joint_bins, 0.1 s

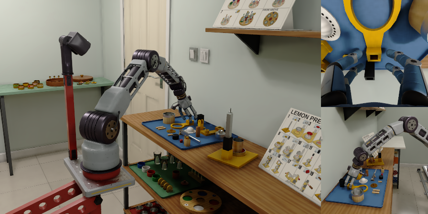R joints -30 51 71 -20 39 -46, 1005 344 869, 41 -2 -91, 1 100 -1, 54, tips 19 -35 146, 18 35 146, -18 35 146, -18 -34 147. Torso joints 346. Base. Camera -102 -1180 1449, 49 83 -26, 86 -50 1

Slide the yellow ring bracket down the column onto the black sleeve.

128 129 128 127 127 129 89 128 128 128 128 128 128 128 128 128 128 128 128 128 128 128 128
